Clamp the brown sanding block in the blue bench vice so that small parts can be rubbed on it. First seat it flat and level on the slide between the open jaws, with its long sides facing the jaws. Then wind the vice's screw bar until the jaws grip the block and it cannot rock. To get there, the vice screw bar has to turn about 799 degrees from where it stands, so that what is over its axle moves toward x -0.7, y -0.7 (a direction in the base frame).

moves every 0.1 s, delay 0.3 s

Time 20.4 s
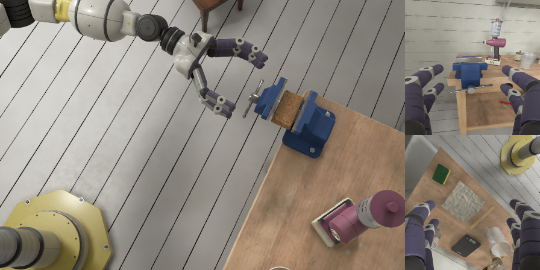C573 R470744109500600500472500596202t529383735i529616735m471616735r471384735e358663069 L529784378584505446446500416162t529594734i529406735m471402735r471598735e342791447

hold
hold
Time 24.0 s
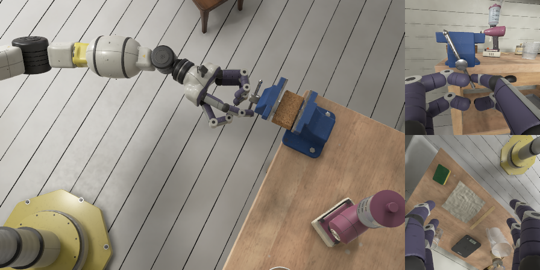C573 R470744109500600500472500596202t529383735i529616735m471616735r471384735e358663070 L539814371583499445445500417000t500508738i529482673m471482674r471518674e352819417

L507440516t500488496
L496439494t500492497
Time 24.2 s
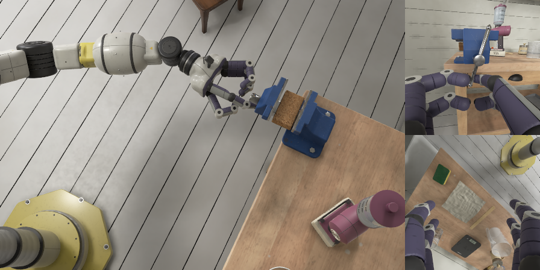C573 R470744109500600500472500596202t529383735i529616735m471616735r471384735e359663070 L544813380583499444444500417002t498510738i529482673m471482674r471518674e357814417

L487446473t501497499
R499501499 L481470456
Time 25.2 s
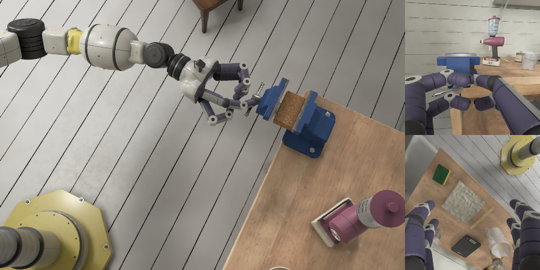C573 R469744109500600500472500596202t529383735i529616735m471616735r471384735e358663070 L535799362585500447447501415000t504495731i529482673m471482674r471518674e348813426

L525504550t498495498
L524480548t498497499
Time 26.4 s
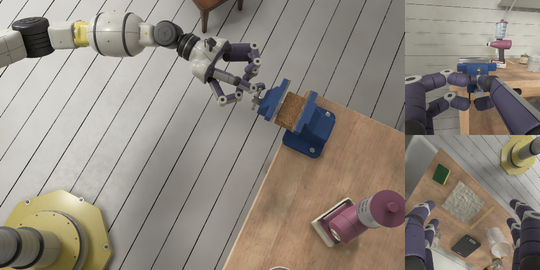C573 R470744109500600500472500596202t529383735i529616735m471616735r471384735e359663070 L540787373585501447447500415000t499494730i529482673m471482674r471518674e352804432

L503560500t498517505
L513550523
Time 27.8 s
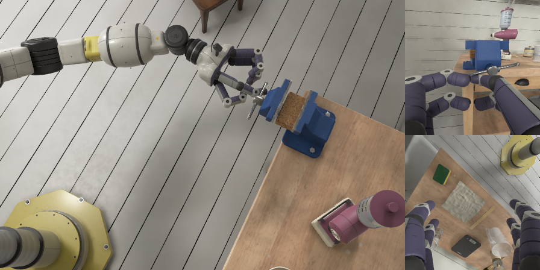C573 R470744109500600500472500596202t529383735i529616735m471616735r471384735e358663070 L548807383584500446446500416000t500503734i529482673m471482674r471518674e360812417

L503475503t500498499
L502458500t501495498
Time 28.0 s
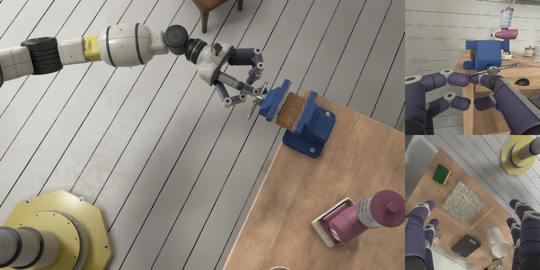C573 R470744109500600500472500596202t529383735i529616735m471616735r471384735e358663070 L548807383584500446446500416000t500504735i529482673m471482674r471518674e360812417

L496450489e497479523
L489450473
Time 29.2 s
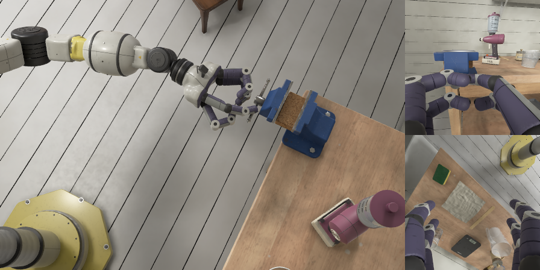C573 R469744109500600500472500596202t529383735i529616735m471616735r471384735e358663070 L538804360584500446446501416000t503500735i529482673m471482674r471518674e351817420

L523488547t499489495
L520468541t500488495
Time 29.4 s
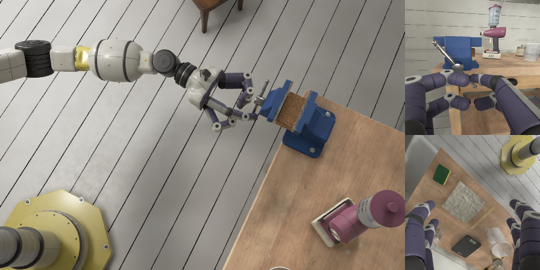C573 R470744109500600500472500596202t529383735i529616735m471616735r471384735e358663070 L541813366584499445445500416001t501509738i529482673m471482674r471518674e355820413

L513453528t501488495
L504442512t501490496
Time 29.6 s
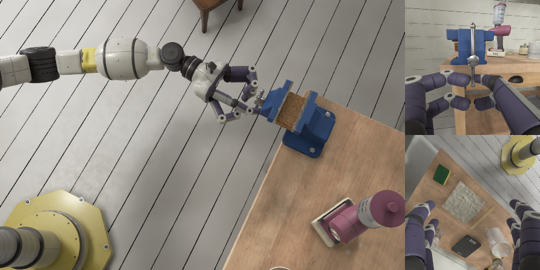C573 R470744109500600500472500596202t529383735i529616735m471616735r471384735e358663070 L546814375583498444444500417005t498513739i529482673m471482674r471518674e360817412

L495443491e493477531
R500500500 L488452471t501496499
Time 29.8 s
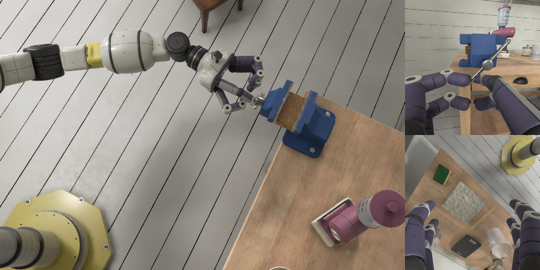C573 R470744109500600500472500596202t529383735i529616735m471616735r471384735e358663070 L550808382583499445445500417002t498510737i529482673m471482674r471518674e363811415

L482473455t501500500
L478491448t500506502
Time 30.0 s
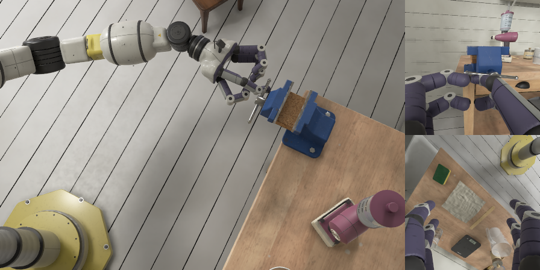C573 R470744109500600500472500596202t529383735i529616735m471616735r471384735e359663070 L550796384584500446446500416000t499500733i529482673m471482674r471518674e361807421

L478514450t500512504
L482533456t500513505
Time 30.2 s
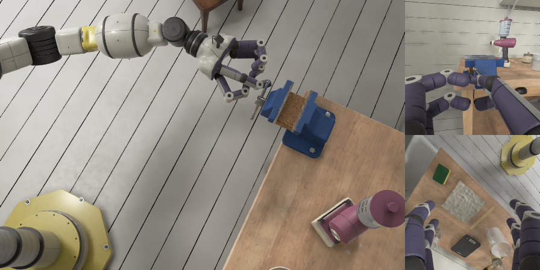C573 R470744109500600500472500596202t529383735i529616735m471616735r471384735e359663070 L547788378585501447447500415000t500493731i529482673m471482674r471518674e358804427

L491548472t499515506
L498558488t498515505
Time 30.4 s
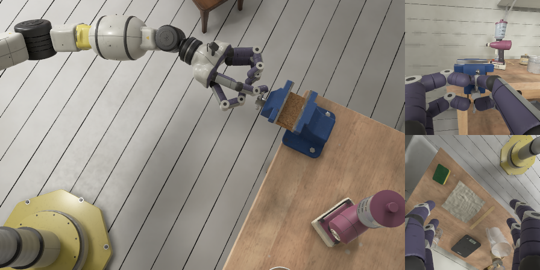C573 R470744109500600500472500596202t529383735i529616735m471616735r471384735e359663070 L542787369585501447447500415000t500491729i529482673m471482674r471518674e354805429

R500500500 L507557510t498510503
L515547528t498506502
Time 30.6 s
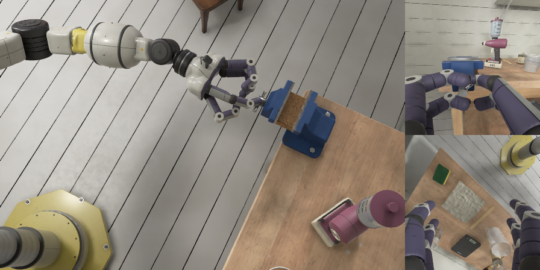C573 R470744109500600500472500596202t529383735i529616735m471616735r471384735e358663070 L539794361585500447447500415000t503494730i529482673m471482674r471518674e352811426

L521528542t498503501
R500500500 L525509549t498500499
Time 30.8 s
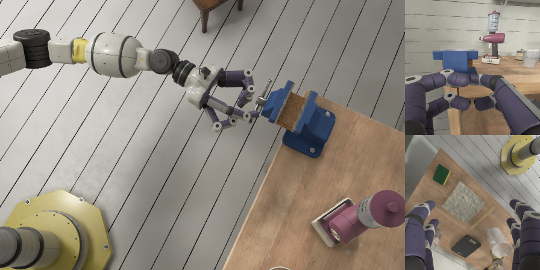C573 R470744109500600500472500596202t529383735i529616735m471616735r471384735e358663070 L539805359584500446446500416000t502508736i529482673m471482674r471518674e352818418

L524487547t499491496
L520467540t500489496
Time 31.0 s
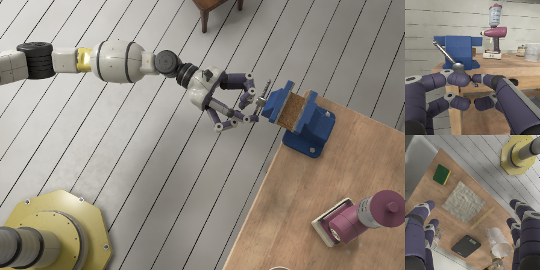C573 R470744109500600500472500596202t529383735i529616735m471616735r471384735e358663070 L543813366584499445445500416007t501514738i529482673m471482674r471518674e356820412

L512451525t501484496
L504441510t501484495
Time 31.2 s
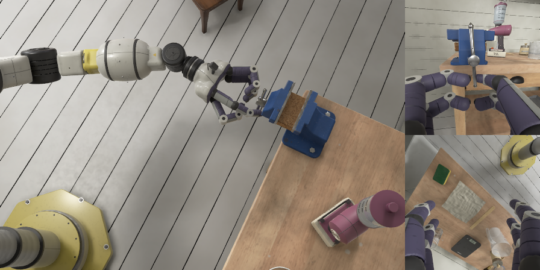C573 R470744109500600500472500596202t529383735i529616735m471616735r471384735e358663070 L548814375583498445445500417014t499522739i529482673m471482674r471518674e362816411

L495439489t501487496
R499500499 L488450469t501492497e488483527
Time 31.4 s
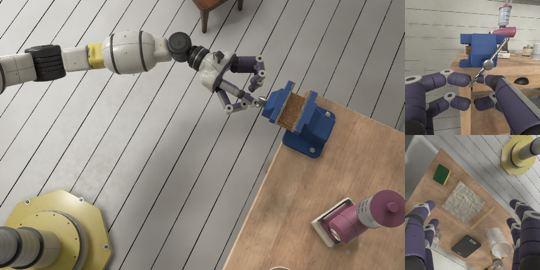C573 R470744109500600500472500596202t529383735i529616735m471616735r471384735e358663070 L551808381583499445445500417010t499518738i529482673m471482674r471518674e364811414

L483474456
R501500500 L481494453t500504502
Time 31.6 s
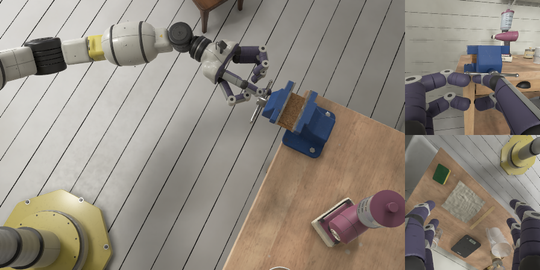C573 R470744109500600500472500596202t529383735i529616735m471616735r471384735e359663070 L551797384584500446446500416000t500504734i529482673m471482674r471518674e363807420

L484507459t500505503
L490511466t499512506
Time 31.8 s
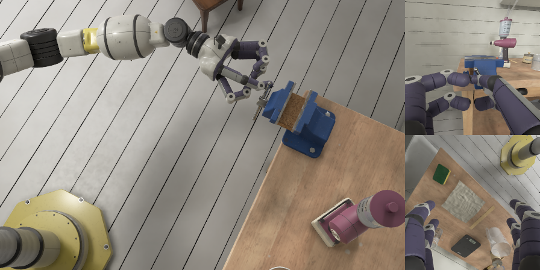C573 R470744109500600500472500596202t529383735i529616735m471616735r471384735e359663070 L548788377585501447447500415000t500495731i529482673m471482674r471518674e359804426

L496510475t499514507
R500501499 L497508480t498518510
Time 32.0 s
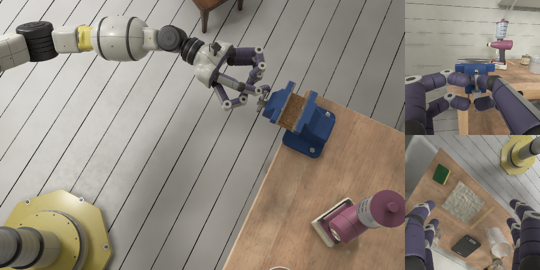C573 R470744109500600500472500596202t529383735i529616735m471616735r471384735e359663070 L544788371585501448448500415000t502483725i529482673m471482674r471518674e356805428

Lt496525515
R500501500 Lt495537519
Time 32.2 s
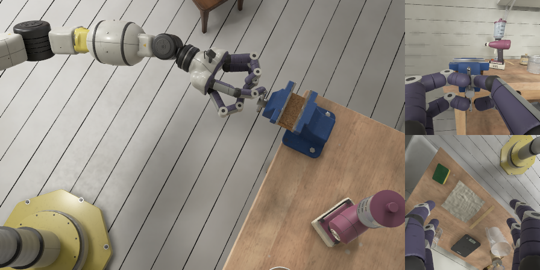C573 R470744109500600500472500596202t529383735i529616735m471616735r471384735e359663070 L543789368586500449449500414000t504475719i529482673m471482674r471518674e355807427

R500501499 L499504485t495541520
L500503485t495543520
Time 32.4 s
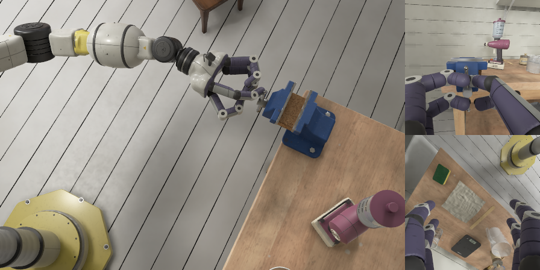C573 R470744109500600500472500596202t529383735i529616735m471616735r471384735e359663070 L543790367585499448448500415000t505472717i529482673m471482674r471518674e355807426

L501501487t495542519
L503498497t495537518
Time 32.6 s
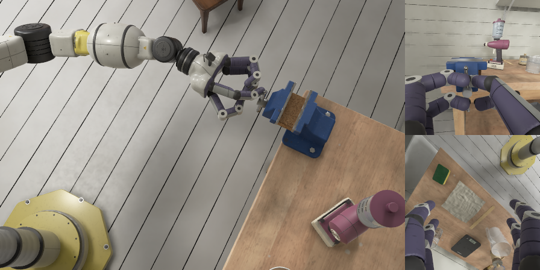C573 R470744109500600500472500596202t529383735i529616735m471616735r471384735e359663070 L543789368586499448448500414000t504475719i529482673m471482674r471518674e355807426

L505496508t495544519
L497496517t497535515
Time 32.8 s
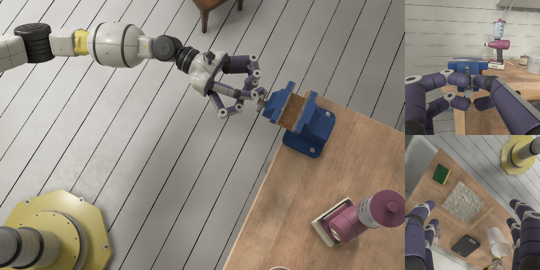C573 R470744109500600500472500596202t529383735i529616735m471616735r471384735e359663070 L543789368586499449449500414000t503478721i529482673m471482674r471518674e355807427

L482497522t498537513
L468498522t500521507
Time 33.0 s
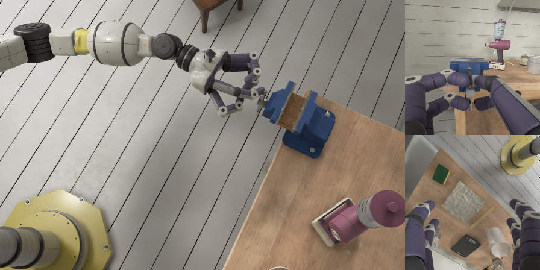C573 R470744109500600500472500596202t529383735i529616735m471616735r471384735e358663070 L543789371585499448448500415000t501487726i529482673m471482674r471518674e356807427

R499499500 L463500522t501511502
L468501519500501500500t501484496
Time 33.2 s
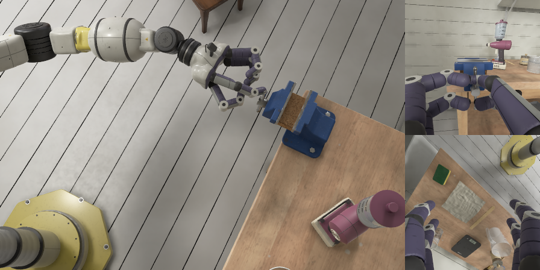C573 R470744109500600500473500596202t529383735i529616735m471616735r471384735e358663070 L543788376585500447447500415000t499504735i529482673m471482674r471518674e354806429

L472501515t501483496
R500500499 L480500509t501484496
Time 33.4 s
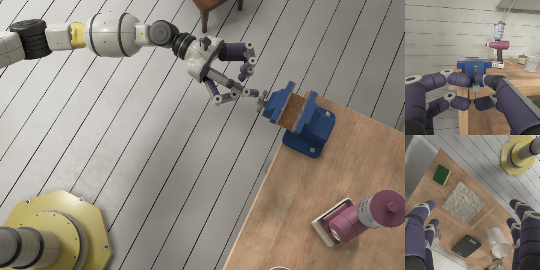C573 R469744109500600500472500596202t529383735i529616735m471616735r471384735e358663069 L535787380585500447447500415013t499521740i529482673m471482674r471518674e346807433

L487501506t501492498
R500500500 L494500503t500496499
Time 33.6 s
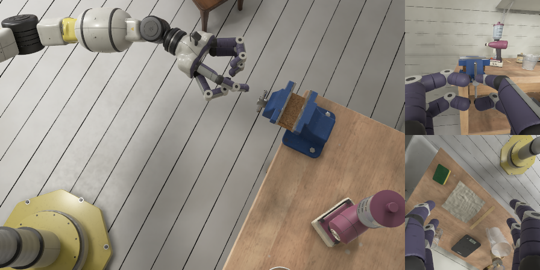C573 R470744109500600500472500596202t529383735i529616735m471616735r471384735e358663069 L529788384585500447447500415004t499512738i529482673m471482674r471518674e340807437

hold
hold
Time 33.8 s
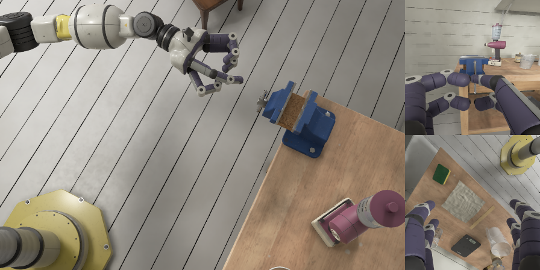C573 R470744109500600500472500596202t529383735i529616735m471616735r471384735e358663070 L525788386585500447447500415000t500503735i529482673m471482674r471518674e337808438

hold
hold
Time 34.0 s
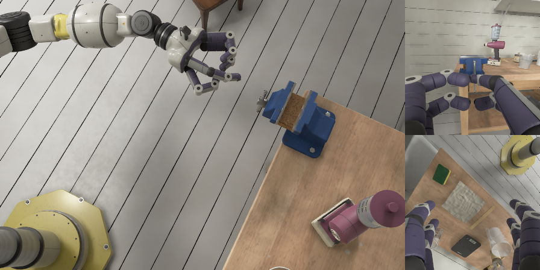C573 R470744109500600500472500596202t529383735i529616735m471616735r471384735e358663070 L524788387584500446446500416000t500500735i529482673m471482674r471518674e337808438

Lt502508503i500498508m500498508r500502508
L500500500t508537510i500482536m500482536r500518536
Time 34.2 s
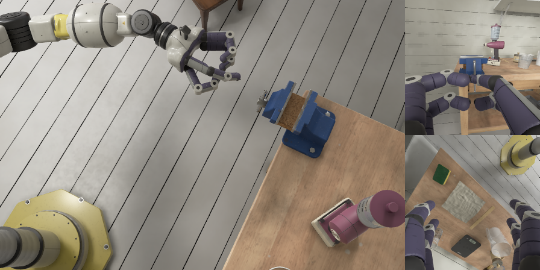C573 R470744109500600500472500596202t529383735i529616735m471616735r471384735e358663070 L524788387584500446446500416000t500500735i529482673m471482674r471518674e337808438

Lt517574510i500443558m500443558r500557558
Lt522590500i500418548m500418548r500582548
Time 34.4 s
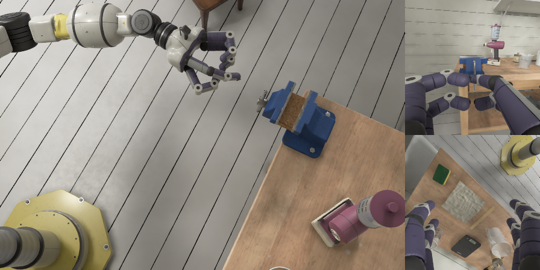C573 R470744109500600500472500596202t529383735i529616735m471616735r471384735e358663070 L524788387584500446446500416000t501502736i529482676m471482676r471518676e337808438

Lt517566492i500426520m500426520r500574520
Lt509536490
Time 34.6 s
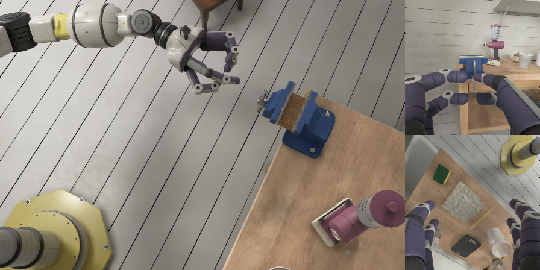C573 R470744109500600500472500596202t529383735i529616735m471616735r471384735e358663070 L524788387584500446446500416057t509542746i529460715m471460715r471540715e337808437

Lt506518493i500483498m500483498r500517498
Lt504512496m500494499r500506499
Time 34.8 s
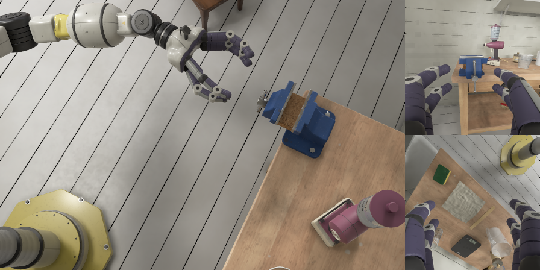C573 R470744109500600500472500596202t529383735i529616735m471616735r471384735e358663070 L524788387584500446446500416173t524599742i529400737m471400737r471600737e337808437

hold
hold
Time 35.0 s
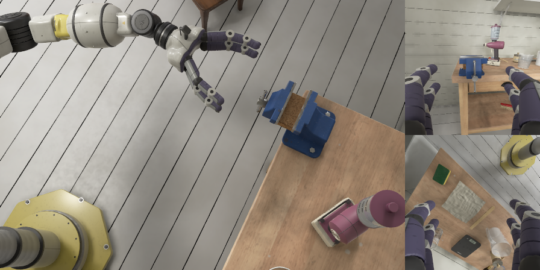C573 R470744109500600500472500596202t529383735i529616735m471616735r471384735e358663070 L524788387584500446446500416201t527612736i529385735m471385735r471615735e337808438

Lt500498500
hold
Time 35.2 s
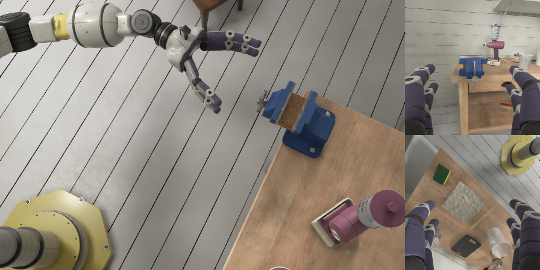C573 R470744109500600500472500596202t529383735i529616735m471616735r471384735e358663070 L524788387584500446446500416202t530619735i529383735m471383735r471617735e337808438

hold
hold
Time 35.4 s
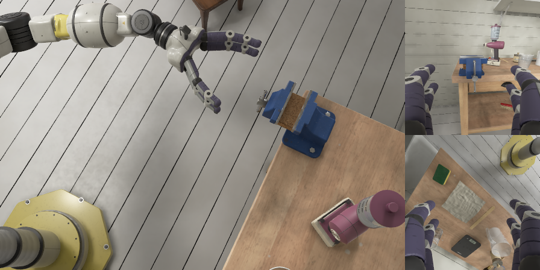C573 R470744109500600500472500596202t529383735i529616735m471616735r471384735e358663070 L524788387584500446446500416202t530618734i529383735m471383735r471617735e337808438

hold
hold
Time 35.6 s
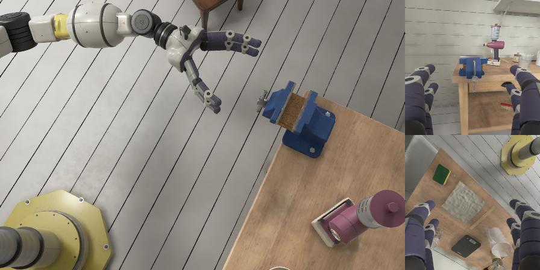C573 R470744109500600500472500596202t529383735i529616735m471616735r471384735e358663070 L524788387584500446446500416202t530617735i529383735m471383735r471617735e337808438

hold
hold
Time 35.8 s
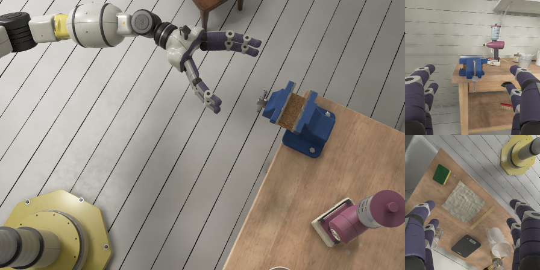C573 R470744109500600500472500596202t529383735i529616735m471616735r471384735e358663070 L524788387584500446446500416202t530616735i529383735m471383735r471617735e337808438

hold
hold
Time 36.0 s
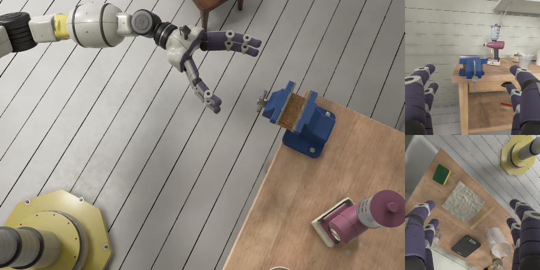C573 R470744109500600500472500596202t529383735i529616735m471616735r471384735e358663070 L524788387584500446446500416202t530616735i529383735m471383735r471617735e337808438

done
